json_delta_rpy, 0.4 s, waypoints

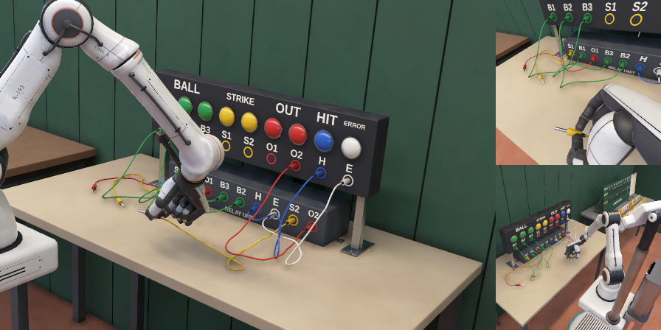R 476 -119 79, -34 51 -79, 94 21 -27, 0, tips 25 50 154, 26 77 156, 9 62 91, -14 59 81, -31 59 73. Base. Camera -699 -1235 755, 78 55 -30, 60 -80 7

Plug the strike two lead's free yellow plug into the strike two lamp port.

{"arm": {"position": {"x": 20.3, "y": -7.5, "z": 43.5}, "rotation": {"roll": -10.6, "pitch": 14.2, "yaw": -14.9}, "thumb": {"thumb_x": 3.0, "thumb_y": 17.0, "thumb_z": -8.0}, "index": {"index_x": 3.0, "index_y": -14.5, "index_z": -7.5}, "middle": {"middle_x": 0.0, "middle_y": 2.0, "middle_z": -2.0}, "ring": {"ring_x": -1.0, "ring_y": 1.9, "ring_z": -1.6}, "little": {"little_x": 0.5, "little_y": -0.1, "little_z": -0.1}}, "base": {"forward": -0.3, "left": 0.3, "turn_left": 0.0}}
